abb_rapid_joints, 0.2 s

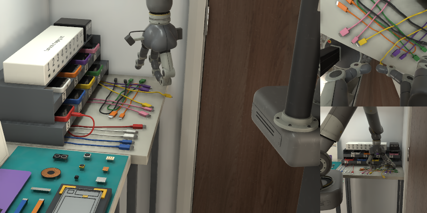R joints -16 29 38 109 -44 61 42, 408 357 911, 2 -7 -100, 98 18 1, 11, tips 0 -18 158, 30 123 159, 0 16 160, -30 122 160. Torso joints 708. Base. Camera -944 607 1415, 90 -17 -39, -17 -99 4
MoveAbsJ [-16.4,29.4,38.5,109.3,-43.7,61.4,42.5], vmax, fine, tool0;
g_MoveTo 10.9;
Set_thumb [0.0,-18.1,158.2];
Set_index [30.3,122.9,158.6];
Set_middle [0.0,16.2,160.4];
Set_ring [-30.3,121.9,159.5];
Set_torso [708.0];
Set_base [0.0,0.0,0.0];

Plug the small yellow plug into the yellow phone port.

MoveAbsJ [-22.1,32.1,31.8,104.6,-45.5,67.0,56.8], vmax, fine, tool0;
g_MoveTo 11.0;
Set_thumb [0.0,-18.0,158.3];
Set_index [30.3,125.1,157.1];
Set_middle [0.0,15.7,160.4];
Set_ring [-30.3,124.9,156.6];
Set_base [0.0,0.1,0.0];
